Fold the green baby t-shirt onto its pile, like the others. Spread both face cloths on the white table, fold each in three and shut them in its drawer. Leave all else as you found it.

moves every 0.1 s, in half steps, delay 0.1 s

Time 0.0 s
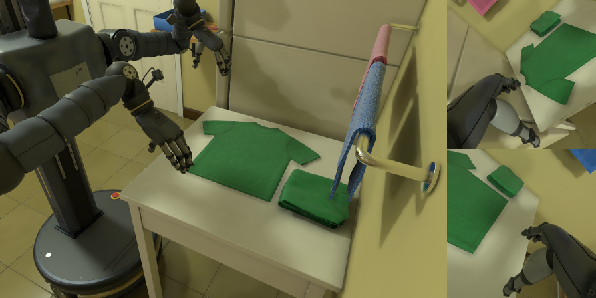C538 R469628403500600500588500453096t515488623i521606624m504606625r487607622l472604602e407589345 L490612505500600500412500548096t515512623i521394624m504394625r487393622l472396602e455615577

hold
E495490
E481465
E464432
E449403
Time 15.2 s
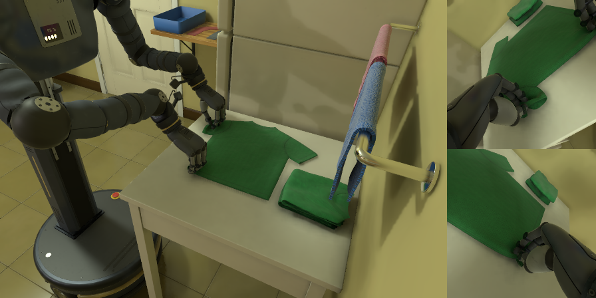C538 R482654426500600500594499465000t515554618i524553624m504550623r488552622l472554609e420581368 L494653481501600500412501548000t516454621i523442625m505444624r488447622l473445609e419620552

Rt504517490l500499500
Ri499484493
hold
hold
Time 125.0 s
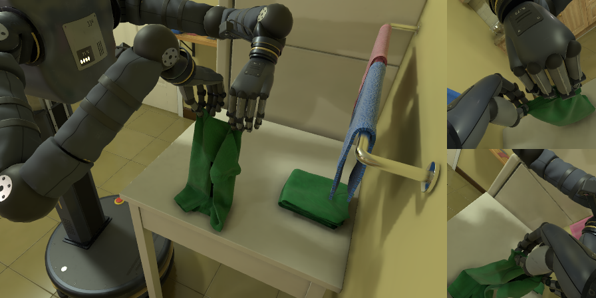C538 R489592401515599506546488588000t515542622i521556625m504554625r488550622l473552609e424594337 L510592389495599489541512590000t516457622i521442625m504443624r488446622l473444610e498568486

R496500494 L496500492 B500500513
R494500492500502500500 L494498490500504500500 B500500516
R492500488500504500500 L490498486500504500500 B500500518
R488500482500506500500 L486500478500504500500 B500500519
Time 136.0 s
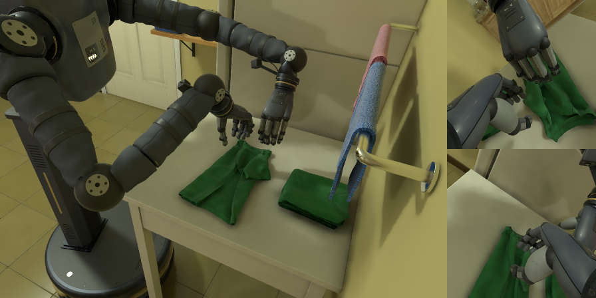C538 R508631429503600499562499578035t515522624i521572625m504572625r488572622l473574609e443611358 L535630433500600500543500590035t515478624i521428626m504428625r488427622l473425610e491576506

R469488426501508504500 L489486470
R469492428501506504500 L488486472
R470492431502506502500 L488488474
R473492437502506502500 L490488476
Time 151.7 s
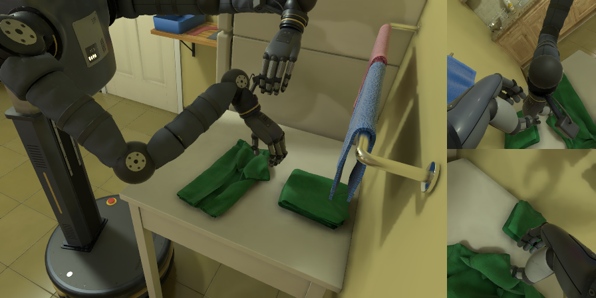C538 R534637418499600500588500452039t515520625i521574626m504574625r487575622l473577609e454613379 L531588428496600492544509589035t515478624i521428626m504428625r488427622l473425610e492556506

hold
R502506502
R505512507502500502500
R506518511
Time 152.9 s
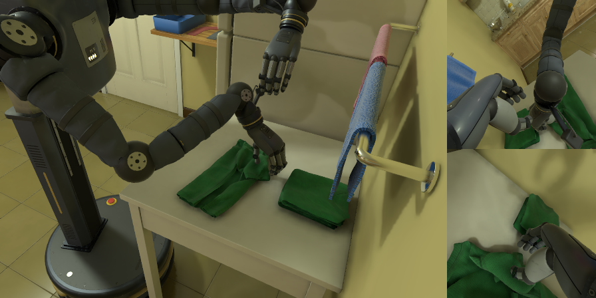C538 R535648421496600503588505452039t515520625i521574626m504574625r487575622l473577609e453616383 L531588428496600492544509589035t515478624i521428626m504428625r488427622l473425610e492556506

R498518500
R498510500
Re501494494
hold
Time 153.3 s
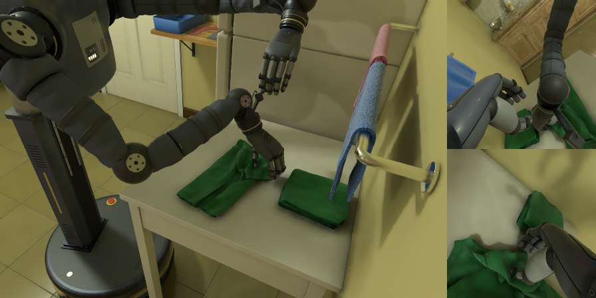C538 R535652421496600503588505452039t515520625i521574626m504574625r487575622l473577609e452617383 L531588428496600492544509589035t515478624i521428626m504428625r488427622l473425610e492556506

hold
hold
hold
Rt500503500i500498500m500499500r500494500l500494500
Rt501508499i500496500m500498500
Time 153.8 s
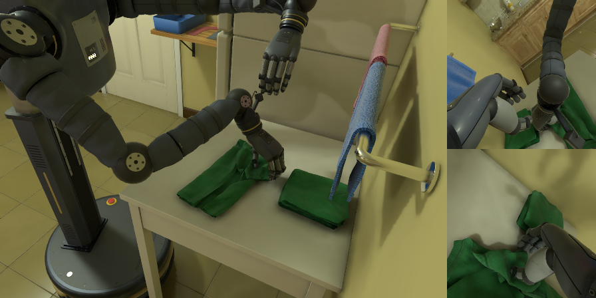C538 R535652421496600503588505452039t515520625i521574626m504574625r487575622l473577609e452616382 L531588428496600492544509589035t515478624i521428626m504428625r488427622l473425610e492556506

R498500502t500501500i500499500m500499500
Rt501506499i500497499m500498500r500497500l500497500
Rt500499500i500499500m500497500r500501500l500501500
Rt500504500i500496500m500499500r500498500l500498500
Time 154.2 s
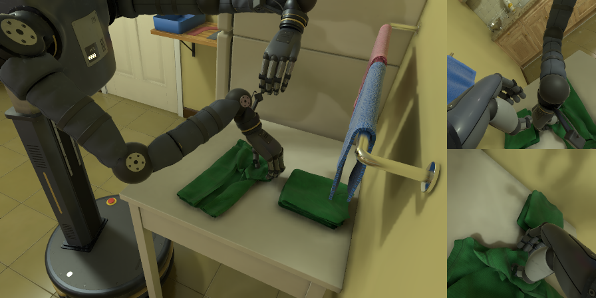C538 R535652421496600503588505452031t515525624i521570625m504572625r487568622l473570609e452616382 L531588428496600492544509589035t515478624i521428626m504428625r488427622l473425610e492556506

Rt500509498i500494499m500498499r500498500
Rt501514497i499492498m500497499r500496500l499497500
Rt501514496i499492498m500495499r500497500l499497500
R498498502l500497500
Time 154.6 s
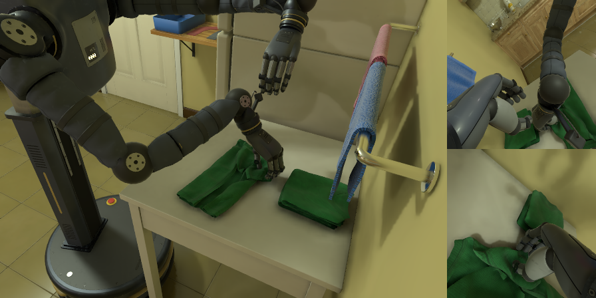C538 R535652421496600503588505452016t516535622i521563624m504569624r487566622l473568609e452617382 L531588428496600492544509589035t515478624i521428626m504428625r488427622l473425610e492556506

Rt500506499i500496500m500496500r500497500l500497500
Ri500497500l500497500
Rt500503500i500497500m500497500r500497500l500497500
R498500500t500504499i500496499m500497499r500497500l500497500
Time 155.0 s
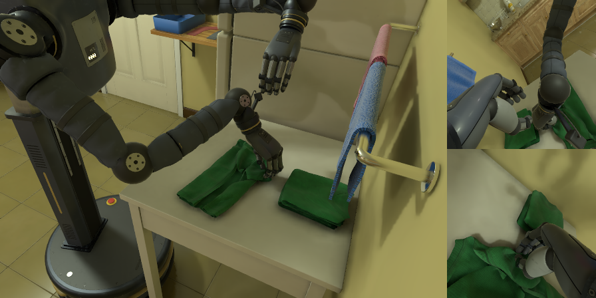C538 R535651422496600503588505452004t516543620i520558623m504565624r487563622l472565609e452617382 L531588428496600492544509589035t515478624i521428626m504428625r488427622l473425610e492556506

R498500502m500497499r500496500l500497500
R498500502t500504499i500497500m500497500l500497500
R498500502
Ri500496499m500498500r500499500l500498500
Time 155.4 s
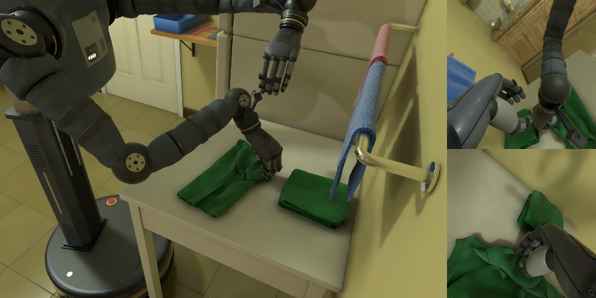C538 R534651422496600503588505452000t516545620i520556624m504561624r487559622l472561609e452617382 L531588428496600492544509589035t515478624i521428626m504428625r488427622l473425610e492556506

R498500500t501504499i500495499m500498500r500498500l500498500
Rm500498500l500498500
Rt501505499m500498500r500498500l500498500
Rt501506498i500495498r500498500l500498500
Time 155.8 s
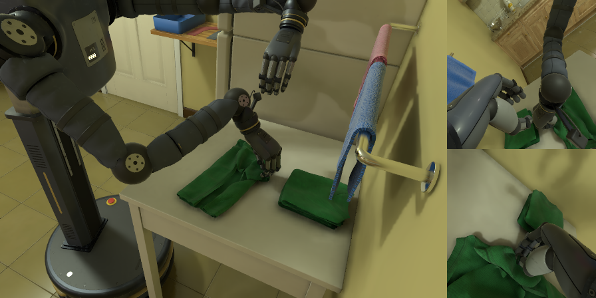C538 R534651422496600503588505452000t516545621i521555624m504559624r487557622l473558609e452617382 L531588428496600492544509589035t515478624i521428626m504428625r488427622l473425610e492556506

R498500502i500494498m500498500r500498500l500498500
hold
Rt501506498r500499500
Rm500499500r500499500l500499500
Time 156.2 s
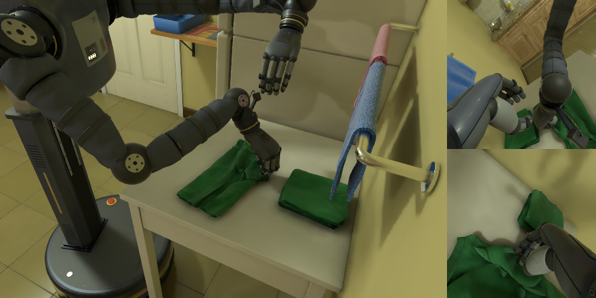C538 R534652422496600503588505452000t516546621i521555625m504556624r487554622l473556609e451617382 L531588428496600492544509589035t515478624i521428626m504428625r488427622l473425610e492556506

Ri499493498
Rt501507498m500499500r500499500l500499500
Rr500499500l500499500
Ri500492497m500498499r500498500l500499500
Rt501508497l500498500
hold
Rm500499500
hold
R500498500i499491497
R498488502500500502500m500499500
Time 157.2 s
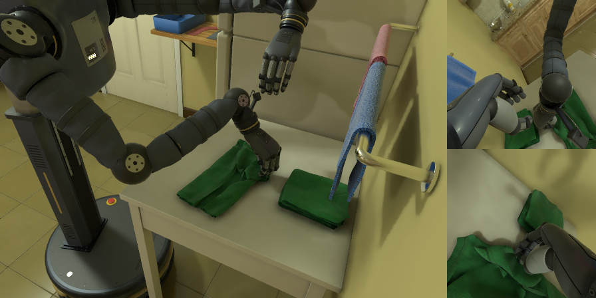C538 R534651422496600503588505452000t516547621i522555625m504555624r487552622l473554609e451617382 L531588428496600492544509589035t515478624i521428626m504428625r488427622l473425610e492556506

R498478502501498504500r500499500
R495474503
R491476505502500502500t501508497m500499500l500499500
R489476506t499495503i499497500m500499501r500496500l500496500
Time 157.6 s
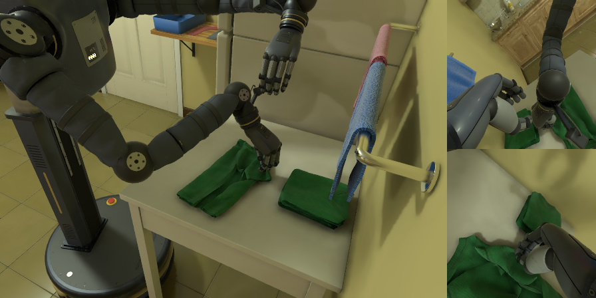C538 R533646423494600504588507453000t515547622i522555625m504554624r487551622l473553609e453616382 L531588428496600492544509589035t515478624i521428626m504428625r488427622l473425610e492556506

R493486505502500502500t500497503i499496500m500498501l500495500
Rt500498502m500497501r500498500l500497500
R500500500t500501500i500497499m500501500r500502499l500502500
R500500500t501507497i500494498m500499499
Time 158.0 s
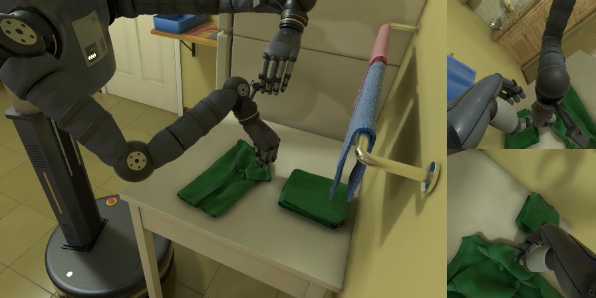C538 R532645423493600504588508453000t515542625i521553626m504553625r487548622l473550610e453615383 L531588428496600492544509589035t515478624i521428626m504428625r488427622l473425610e492556506

R502504500t501505499i500496499
R504506499t501504499m500499500
R506508499
R506508499498500498500
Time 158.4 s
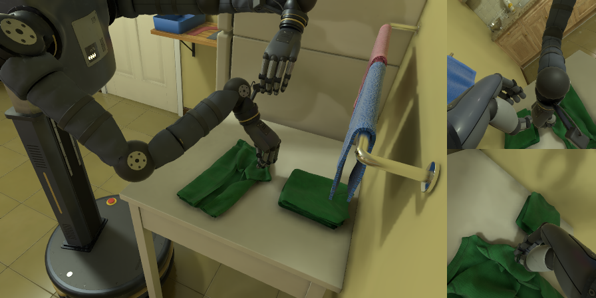C538 R533646423493600505588508453000t515544624i521553626m504553625r487550621l473552610e453615383 L531588428496600492544509589035t515478624i521428626m504428625r488427622l473425610e492556506

R504510499
R502510498
R504510501
R502510500
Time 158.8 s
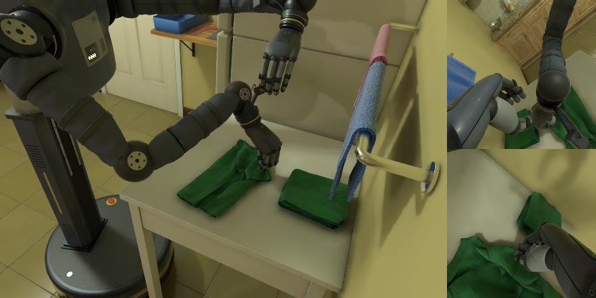C538 R534648423494600504588507453000t515544624i521553626m504553625r487551621l473552610e453616383 L531588428496600492544509589035t515478624i521428626m504428625r488427622l473425610e492556506

R500510500
R500512500498502500500
R498512500
R498512502500500500500t501507497i499494497m500498499r500496500l500497500
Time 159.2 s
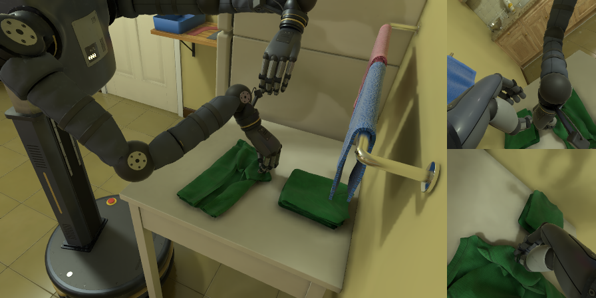C538 R534651423494600503588507452000t515544624i521553626m504553625r487551621l473552610e452617384 L531588428496600492544509589035t515478624i521428626m504428625r488427622l473425610e492556506

R498508502t502514494i499490496m500497498
R496504501t502516493i499489496m500496498
R493502503
R489502506
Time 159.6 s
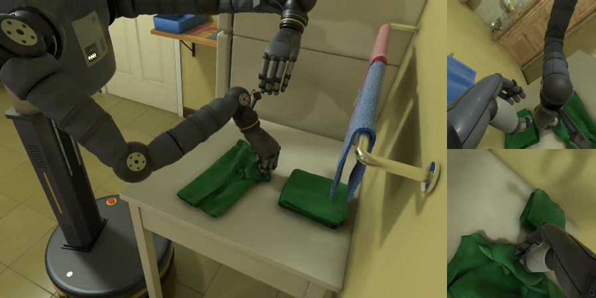C538 R533652424494600503588507453000t514546623i522553626m504552624r487547621l473550610e452617384 L531588428496600492544509589035t515478624i521428626m504428625r488427622l473425610e492556506

R487500508
R484498510
R482498511
R480500511
